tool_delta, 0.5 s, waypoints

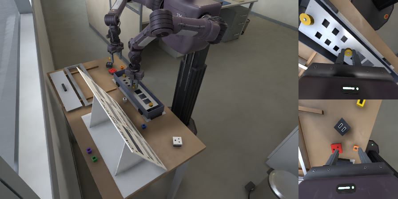R -197 737 1196, 0 100 1, 68 0 73, 62. L -50 769 944, 0 100 0, 94 0 -34, 23. Base. Camera 830, 4 69 73, 100 -6 0

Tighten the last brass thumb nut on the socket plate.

R500500500 L499500502500500544515 B500500500
